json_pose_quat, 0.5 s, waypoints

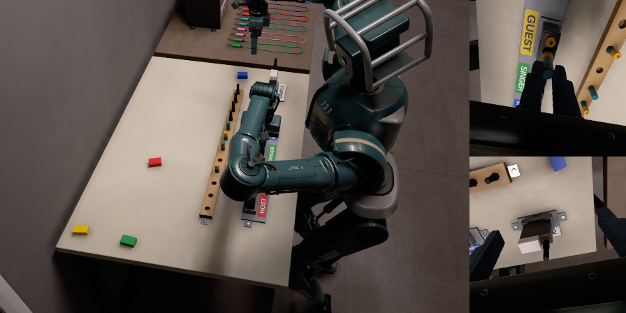R 379 -409 1055, -1 0 -100, 0 -100 0, 110. L 297 83 1019, 1 -1 -100, 100 0 1, 13. Base. Camera 217 989 1995, 11 -65 -75, -98 -18 1
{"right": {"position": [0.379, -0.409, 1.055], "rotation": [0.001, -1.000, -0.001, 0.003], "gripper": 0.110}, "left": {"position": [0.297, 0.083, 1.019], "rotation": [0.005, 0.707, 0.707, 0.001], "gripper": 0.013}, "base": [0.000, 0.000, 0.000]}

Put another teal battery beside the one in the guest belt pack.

{"right": {"position": [0.379, -0.409, 1.056]}, "left": {"position": [0.298, 0.083, 1.011], "gripper": 0.000}}
